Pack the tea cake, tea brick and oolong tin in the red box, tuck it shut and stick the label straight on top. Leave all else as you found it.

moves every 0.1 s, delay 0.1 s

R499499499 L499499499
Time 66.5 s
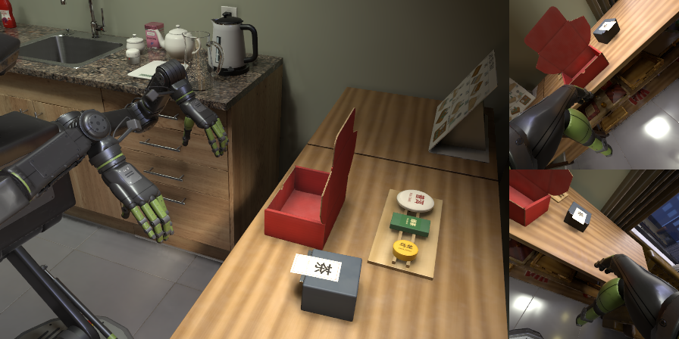C530 R444647447501600500587500450096t515488623i521606624m504606625r487607622l472604602e387608390 L463654543500600500414500551096t515512623i521394624m504394625r487393622l472396602e406655599

R499497499 L499497499
R499492499e501492501 L499491499e499493500
R500484499e501484501 L500484500e499485500
R500478499e501479502 L500478499e500480500
R499475500e500477502 L499474499e502477500
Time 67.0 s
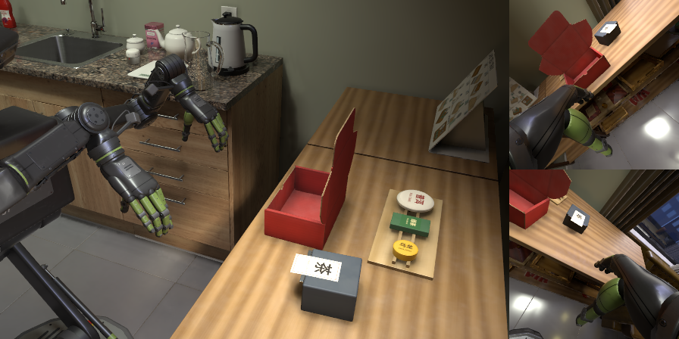C530 R444642447501600500587499450096t515488623i521606624m504606625r487607622l472604602e387604390 L463650543500600500414500551096t515512623i521394624m504394625r487393622l472396602e407652599

R499474500e500477502 L499473499e502477500
R499477499e501479501 L499477500e500480500
R499479499e501479501 L499479499e499480500
R499478499e501479501 L499478499e499480500
R499479500e501479501 L499478499e499480500
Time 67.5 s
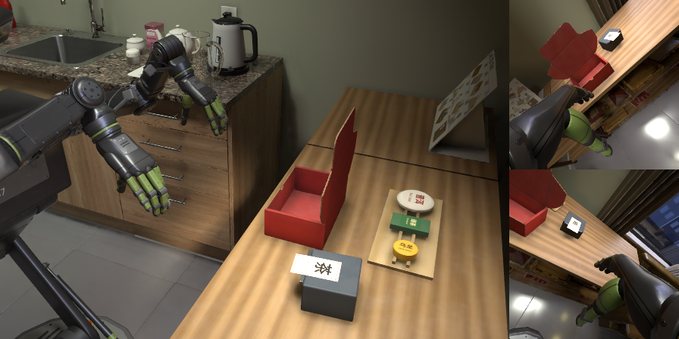C530 R444629447500600500587500450096t515488623i521606624m504606625r487607622l472604602e387592390 L463637543500600500414500551096t515512623i521394624m504394625r487393622l472396602e407640599

R499479500e501479501 L499478499e499480500
R499479499e501479501 L499479499e498480500
R499482499e501480500 L499482500e496481501
R499488499e501486500 L499488500e496487501
hold
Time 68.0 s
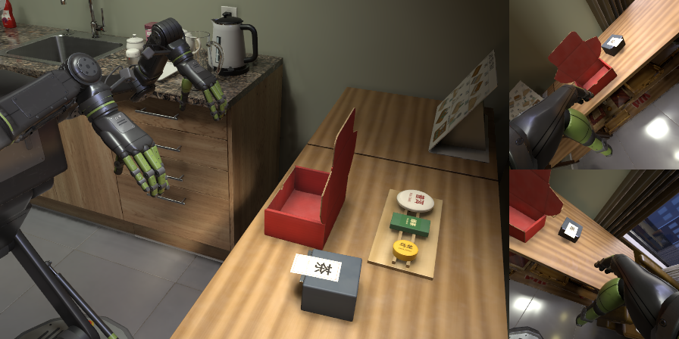C530 R445618447500600500587500450096t515488623i521606624m504606625r487607622l472604602e387579390 L463626543500600500414500551096t515512623i521394624m504394625r487393622l472396602e406627599

hold
hold
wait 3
L499498499
L499498498500501500500
L500498496
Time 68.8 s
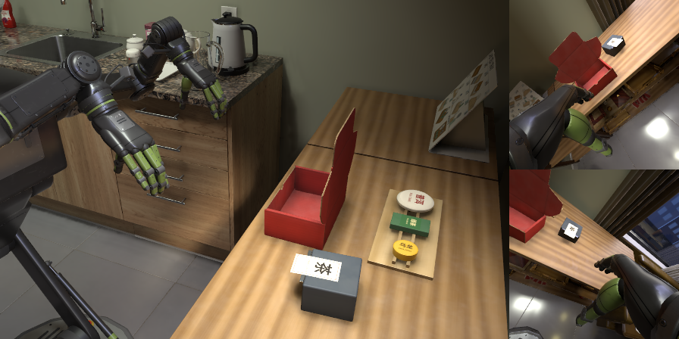C530 R445618447500600500587500450096t515488623i521606624m504606625r487607622l472604602e387579390 L463626543500600500414500551096t515512623i521394624m504394625r487393622l472396602e406627599

L500498495500502499500
L501497494500503499500e506502497
L501497492500503499500e508502496
L502497491501504499500e509500496
L502497491501505499500e509499496
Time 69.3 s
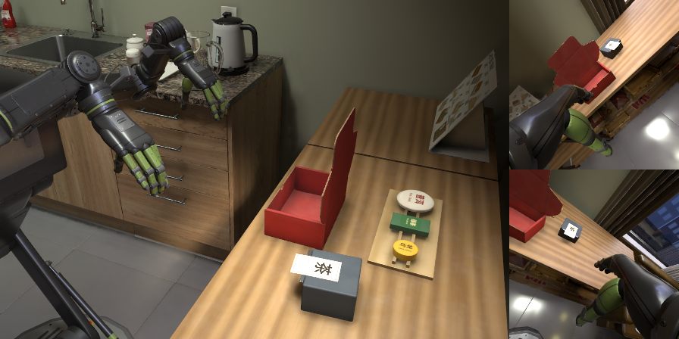C530 R445618447500600500587500450096t515488623i521606624m504606625r487607622l472604602e387579390 L464625540501600500416500554096t515512623i521394624m504394625r487393622l472396602e409627598

L502496490500505499500e509498496
R498499500 L502495489501505499500e511498496
L502494488501505499500e512496495
L502494488501506498500e511496495
L502493488502506498500e512496495
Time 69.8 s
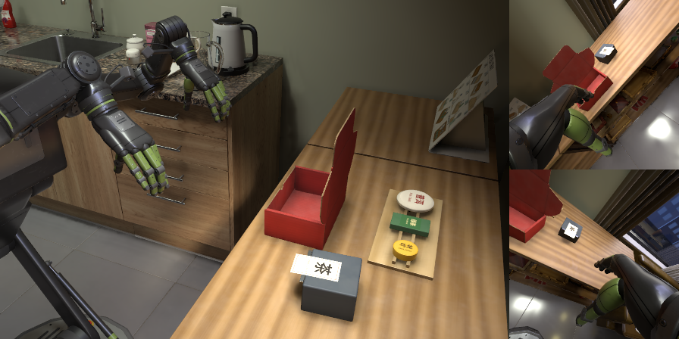C530 R444618447500600500587500450096t515488623i521606624m504606625r487607622l472604602e387579390 L466624535502600502422501562096t515512623i521394624m504394625r487393622l472396602e415625596

L502493488503506498500e512493495
L502491489503506497500e511491495
L502491489503506497500e510491496
L502491490504506497500e510490496
L502490492504505497500e510488495
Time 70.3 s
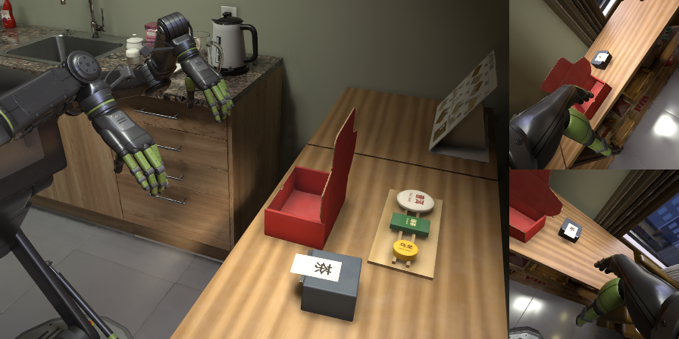C530 R445618447500600500587500450096t515488623i521606624m504606625r487607622l472604602e388579390 L468620529507600507430500571096t515512623i521394624m504394625r487393622l472396602e421620593

L502489494504504497500e508489497
L502489495505504497500e507486497
L502488497505504497500e505485498
L502488500505503496500e502484499
L502489502506502496500e501485501
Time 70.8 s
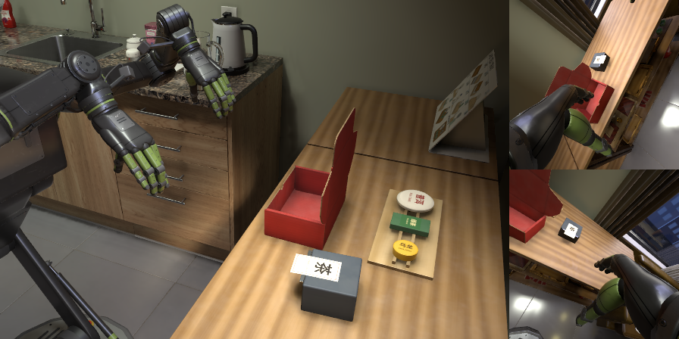C530 R445618447500600500587499450096t515488623i521606624m504606625r487607622l472604602e388579390 L470615526513598515436497577096t515512623i521394624m504394625r487393622l472396602e425612592

Re500499501 L502488505506501497500e499485501
L502488508505500497500e497487502
L502489510505499497500
L501489513505499497500e493488505
L501490516505498498500e491490506
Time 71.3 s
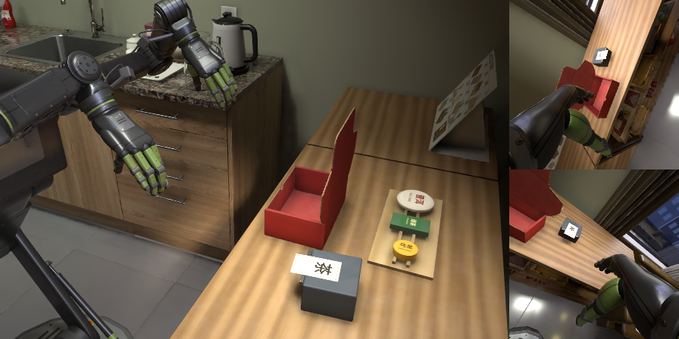C530 R445618447500600500587500450096t515488623i521606624m504606625r487607622l472604602e387579390 L473609530519595525437492577096t515512623i521394624m504394625r487393622l472396602e423603593

L501490518504497498500e489491507
L500491520503496498500e487492507
L499494521502496499500e484494508
L498495523501495500500e483498509
L497497525501495500500e483500508
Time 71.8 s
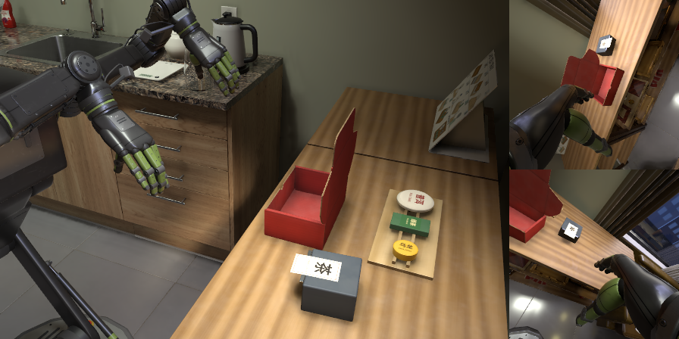C530 R445618447500600500587500450096t515488623i521606624m504606625r487607622l472604602e387579390 L474605541520592533432489573096t515512623i521394624m504394625r487393622l472396602e417598597

L497499525500495500500e483503508
L496501525499495500500e483507508
L496503525498495501500e482508508
L496506524497495502500e481509508
L495508522496496502500e484511506
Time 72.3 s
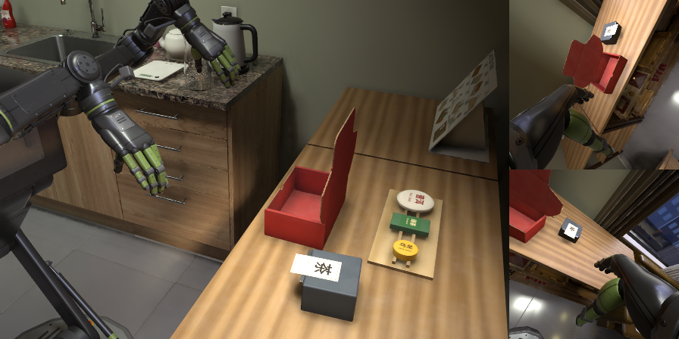C530 R444618447500600500587500450096t515488623i521606624m504606625r487607622l472604602e387579390 L472606557516593533425489565096t515512623i521394624m504394625r487393622l472396602e405602602

L495509519496497502500e487515505
Re501501501 L495511518495497502500e488517504
Re501500501 L495513516495497502500e488518503
L496514513494497502500e489519502
L496516511494498503500e491519501
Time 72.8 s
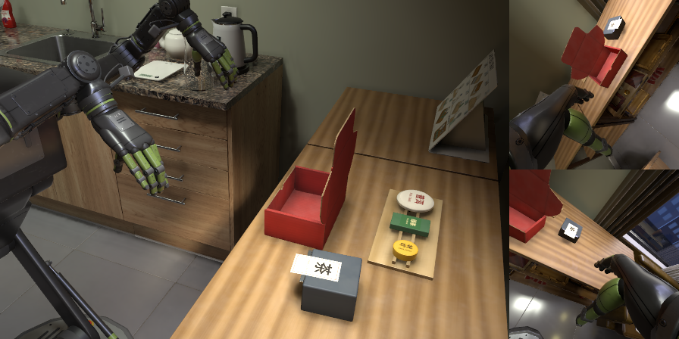C530 R444618447501600500587500450096t515488623i521606624m504606625r487607622l472604602e387579390 L470613567510596525421492561096t515512623i521394624m504394625r487393622l472396602e398611604

L497516509494499503500e493519500
L498515506494500502500e495518499
L498515503494500502500e494518499
L498515501494500502500e496518498
L498514500495501502500e498518497
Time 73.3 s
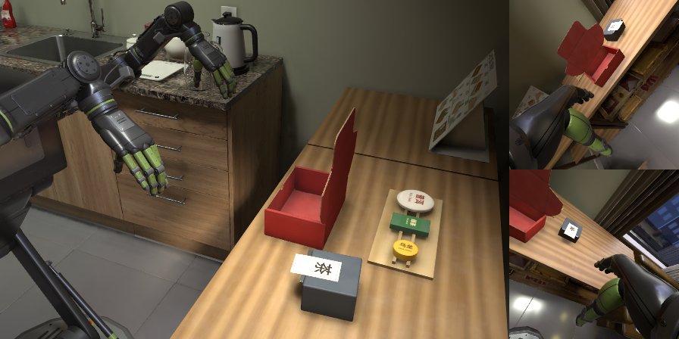C530 R444618447500600500587500450096t515488623i521606624m504606625r487607622l472604602e387579390 L469622570505599513421496561096t515512623i521394624m504394625r487393622l472396602e395621603

L499513499495501501500e498515497
L500512498495501501500e498514497
L500510497496501501500e502513496
L500508496496501501500e502512496
L499508497496501501500e500510497
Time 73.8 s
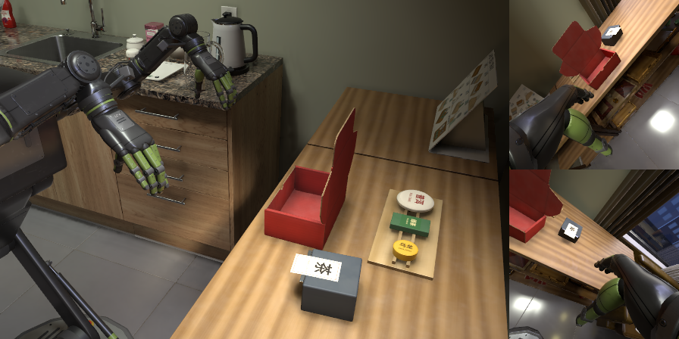C530 R444618447500600500587500450096t515488623i521606624m504606625r487607622l472604602e387579390 L469629569503600505422499563096t515512623i521394624m504394625r487393622l472396602e395628602

L499506497497501501500e500508498
L500504497498501500500e501506498
L500503497499501500500e501505498
hold
L499500499
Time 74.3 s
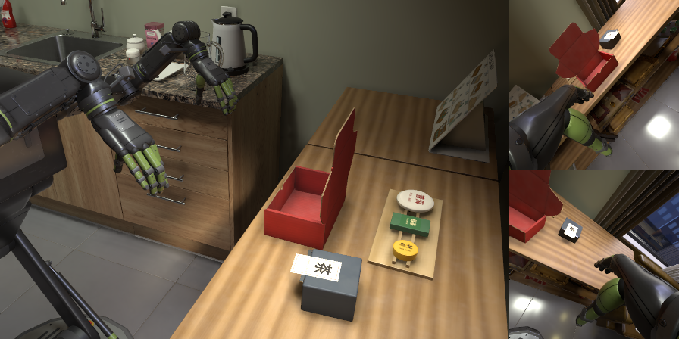C530 R444618447500600500587500450096t515488623i521606624m504606625r487607622l472604602e387579390 L469633568502600499423502564096t515512623i521394624m504394625r487393622l472396602e396632600

hold
L498499499
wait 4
L498498499
hold
L499498499
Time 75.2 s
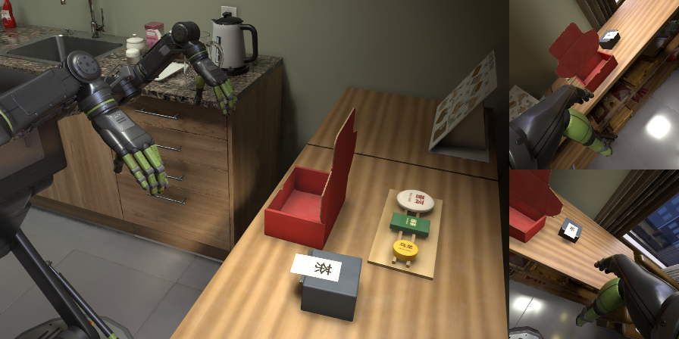C530 R444618447500600500587500450096t515488623i521606624m504606625r487607622l472604602e387579390 L469633568501600499423501564096t515512623i521394624m504394625r487393622l472396602e395632600

hold
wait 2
B500503498
B499509494
L499499500499500500500 B499516489
L500500502 B499522484
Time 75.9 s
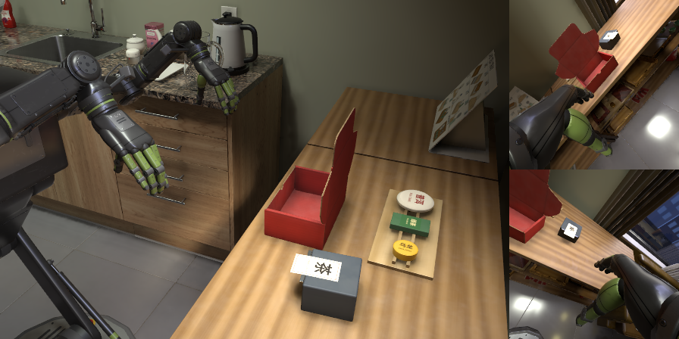C530 R445618448501600500586500449096t515488623i521606624m504606625r487607622l472604602e388579393 L471633568502600499425502566096t515512623i521394624m504394625r487393622l472396602e399632602

B499529480
B499534476
B499539473
B498543470
L499499499 B498548467
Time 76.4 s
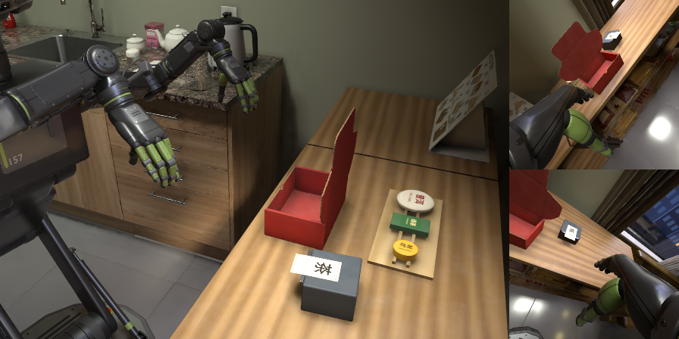C530 R450618455500600500581500442096t515488623i521606624m504606625r487607622l472604602e388579403 L487633573501600498430502572096t515512623i521394624m504394625r487393622l472396602e414632611

B499551464
B499554462
B498556461
B498557460
B499558459
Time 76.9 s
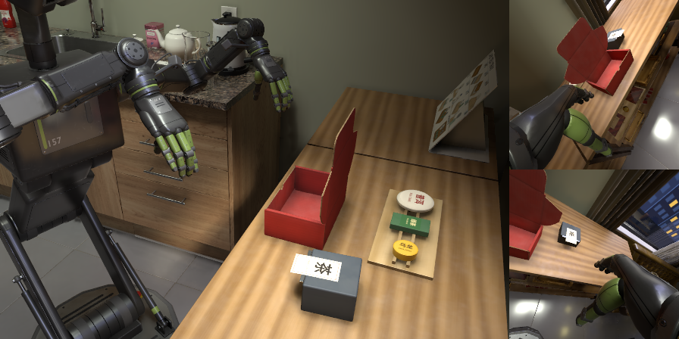C530 R460618466500600500572499431096t515488623i521606624m504606625r487607622l472604602e391579422 L513633577501600498441502581096t515512623i521394624m504394625r487393622l472396602e446632625

B499559459
B498557460
B498556461
B499553462
B499550465
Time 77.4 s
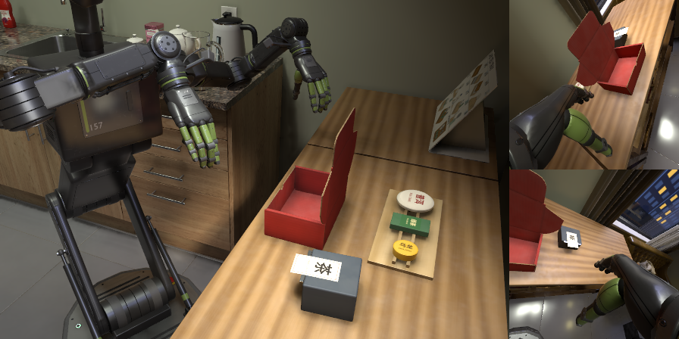C530 R472618476500600500561499421096t515488623i521606624m504606625r487607622l472604602e397579443 L542633577501600498454502589096t515512623i521394624m504394625r487393622l472396602e483632635

B498547467
B498543470
B499538473
B499533477
B499527481
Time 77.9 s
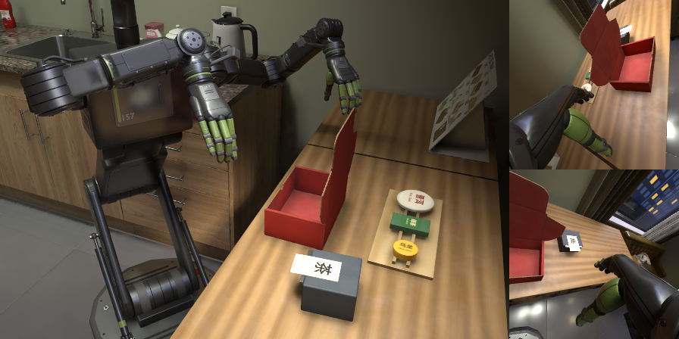C530 R483618481500600500551499414096t515488623i521606624m504606625r487607622l472604602e404579458 L563633574500600498465502594096t515512623i521394624m504394625r487393622l472396602e513632638

B499521485
B499514490
B499508495
hold
hold
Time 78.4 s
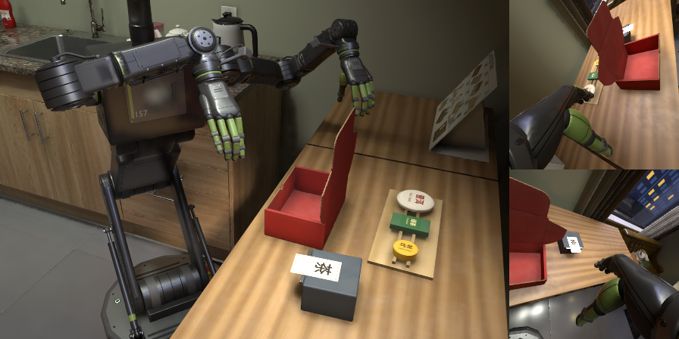C530 R486618483500600500547500412096t515488623i521606624m504606625r487607622l472604602e407579464 L571633572500600498469502595096t515512623i521394624m504394625r487393622l472396602e526632639

hold
hold
hold
Li500499500
Lt500505498i500493497m500497498r500499500
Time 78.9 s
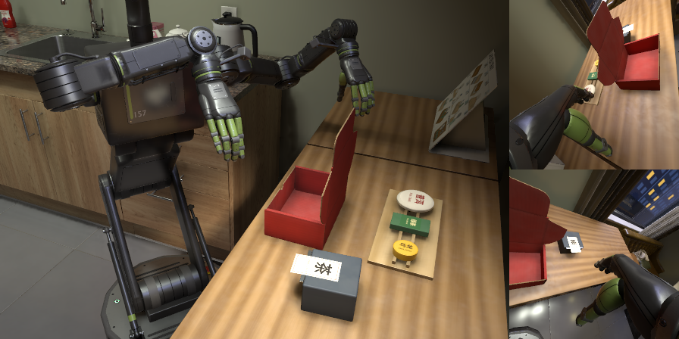C530 R486618483500600500547500412096t515488623i521606624m504606625r487607622l472604602e408579465 L571633572500600498469502595096t515512623i521394624m504394625r487393622l472396602e525632639

Lt500513493i500485492m500489494r500493496l500497498
Lt501520488i500480487m500483489r500487492l499491494
Lt501519486i500481485m500483487r500484489l498483486
Lt499513489i500488490m500489491r500484488l498482483
Lt499506494i500493493m500491493
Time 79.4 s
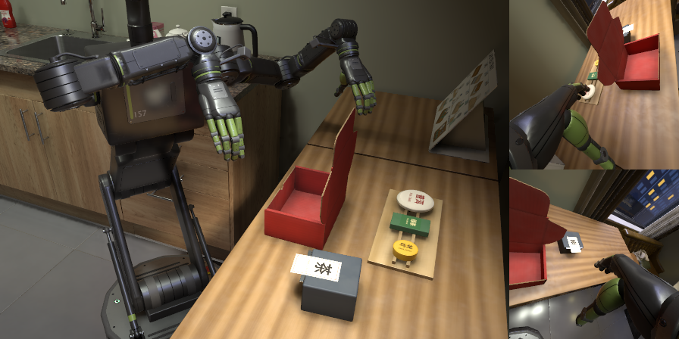C530 R486618483500600500547500412096t515488623i521606624m504606625r487607622l472604602e408579465 L570633572500600498469502595096t516533611i521375612m504377613r487379613l471384594e525632639

Lt499502497r500493494
Li500499498l499498497
R496499499 L499499499m500499499l500499499
R491499496500502500500e492491500 L502500497500499500500i500501500
R483498492500504499500e483487499 L506502495t500499501i500502501m500501500r500501501l500501502
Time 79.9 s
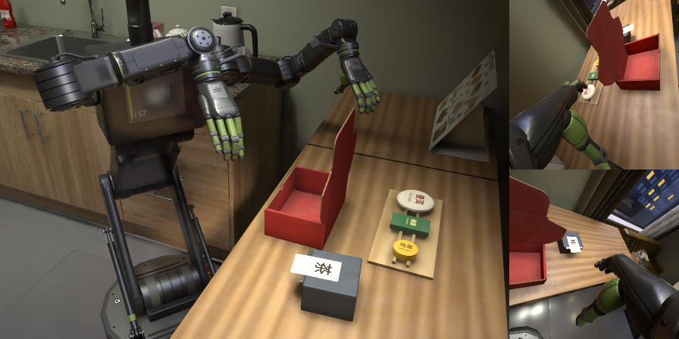C530 R485618483500600500547500412096t515488623i521606624m504606625r487607622l472604602e407579465 L571633572500600498469502595096t515536606i521370607m504370608r487370605l469375583e526632639

R471496486500506499500e474492494 L511505491500498500500t500496503i500503502m500502501
R462497481500507499500e467499490 L516508487500496499500t500497503i500500501m500501500r500503503l501503503
R456496477500509498500e461501490 L521511483500495499500t500491507i500504503m500503502
R454496476500510499500e456496494 L524513480500494500500t500498503i500504504m500504504r500504503l501503503
R454496477500510499500e455496497 L525512480500494500500t500498502r500503502
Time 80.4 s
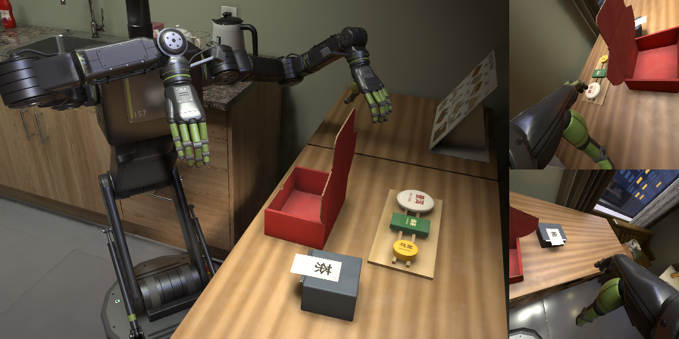C530 R467617473503600499535498406096t515488623i521606624m504606625r487607622l472604602e391576461 L580638565500600498463502593096t515531611i521373610m504372610r487372608l470378587e529629637

R453496477500510499500 L526513480500494499500t500500501i500504503m500504504r500504503l500501501
R453496476501510499500 L525513479500494499500t500498501i500501500m501500500l501502503
R453496476501510499500 L522513477500494500500t500493504i500505502m500502500r500504503l501503504
R452497476500510499500 L520513475499494500500t500498501i500503502m500504503l501501502
R453497477500510499500 L519512474499494499500t500499501i500502503r500504503l501504504
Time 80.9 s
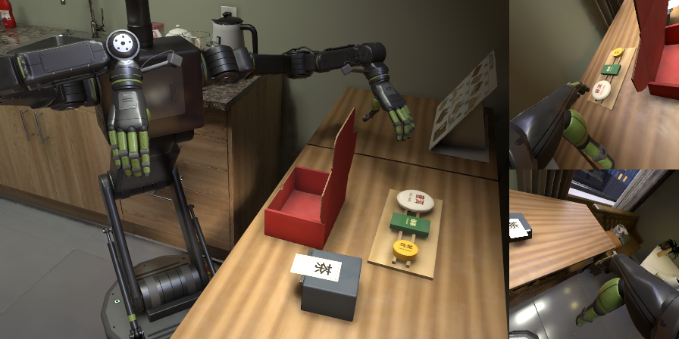C530 R442615459506600499516498401096t515488623i521606624m504606625r487607622l472604602e365578460 L594646553500600499453501588096t515527614i521379613m504376613r487378612l471381591e536621631

R453496477500510499500 L518513472500495499500t500501500i500501502
R454496477500510499500 L515513470500496499500t500499501i500503503m500504504r500503503l500504503
R454496477500510499500 L513513468499496499500t500498502i500504503r500502502l500502502
R453496476499510499500 L511513467499496499500t500497502i500505503m500505503r500503502l500503502
R453496476499510499500e465512518 L509512467500496499500t500496502i500503502
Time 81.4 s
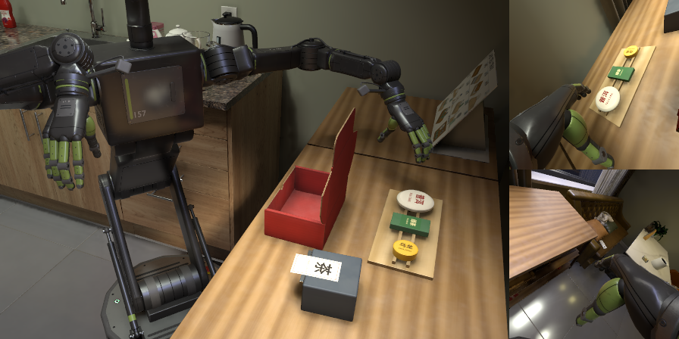C530 R417613445508600498497498400096t515488623i521606624m504606625r487607622l472604602e341585465 L603654537501600499445501584096t515525616i521383618m504382619r488382615l472386595e544610620

R455497477500509499500e469510519 L508511469500496500500t500496502i500503502m500503502r500503502l500502502
R458497479500509499500 L507509474499497500500t500496502i501500500m500499500r500502501
R465497483500507499500 L505507480499498499500t500492503i500505502m500503501e506497482
R475498489500505499500 L503504487t500502499i500501500m500501500
R485498494 L501502494500499500500t500499500i500501501
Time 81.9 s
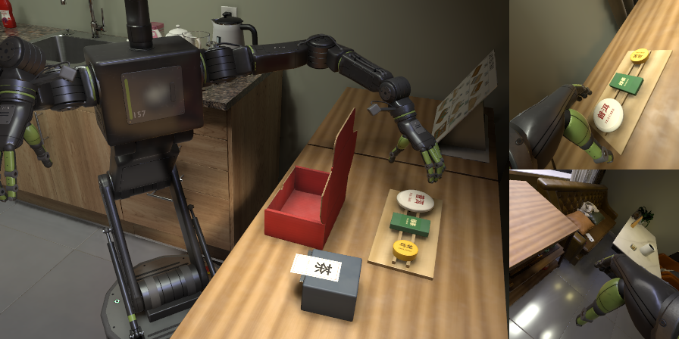C530 R395612433510599496480499402096t515488623i521606624m504606625r487607622l472604602e324592475 L608661522501600499441501581096t515517619i521388620m504386621r488385617l472388597e551602605

R494499498500501500500 L500499498t500494502i500504502m500502501
Lt500485505i500508503m500504501
R499499501 Lt500502499i500499499m500499500
Lt500507498i500495498
L499500500i500494498m500497500l500501500
